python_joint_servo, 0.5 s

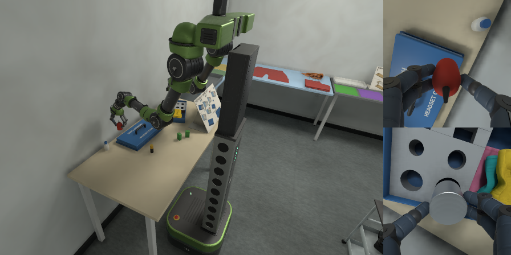R joints 30 24 61 -13 -46 -159, 586 -531 103, 0 0 -100, -71 71 0, 45, tips 0 -31 145, 12 30 146, -12 31 147. L joints -16 20 78 -21 -64 -147, 638 101 172, -1 0 -100, 97 24 -1, 32, tips 0 25 145, 12 -24 147, -12 -23 146. Torso joints 786. Base. Camera -309 1025 1014, 33 -76 -56, -90 -43 6
right.servo_j([0.519, 0.415, 1.056, -0.234, -0.805, -2.771])
right.gripper.move(0.045)
right.move_thumb(0.000, -0.031, 0.145)
right.move_index(0.012, 0.030, 0.146)
right.move_middle(-0.012, 0.031, 0.147)
left.servo_j([-0.272, 0.346, 1.361, -0.361, -1.109, -2.565])
left.gripper.move(0.032)
left.move_thumb(0.000, 0.025, 0.145)
left.move_index(0.012, -0.024, 0.147)
left.move_middle(-0.012, -0.023, 0.146)
torso.move(0.786)
base.move(0.000, 0.000, 0.000)

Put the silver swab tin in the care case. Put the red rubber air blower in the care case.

right.servo_j([0.518, 0.425, 1.001, -0.246, -0.761, -2.754])
right.gripper.move(0.030)
right.move_thumb(0.000, -0.024, 0.143)
right.move_index(0.012, 0.024, 0.145)
right.move_middle(-0.012, 0.024, 0.146)
left.gripper.move(0.017)
left.move_thumb(0.000, 0.018, 0.143)
left.move_index(0.012, -0.017, 0.145)
left.move_middle(-0.012, -0.019, 0.145)
